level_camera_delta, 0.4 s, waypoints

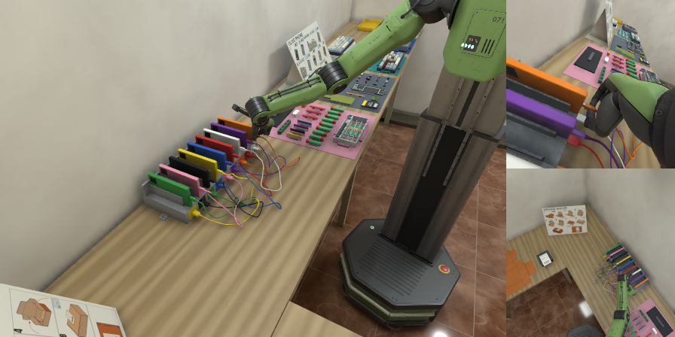R -1 708 1064, -22 97 9, 50 4 86, 0, tips 17 37 107, 19 55 107, 7 45 63, -10 43 56. Base. Camera 789, -2 63 78, 100 2 0

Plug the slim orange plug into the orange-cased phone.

R497500501500508500500t502514491i503487491m500500500r500500500 B500500499
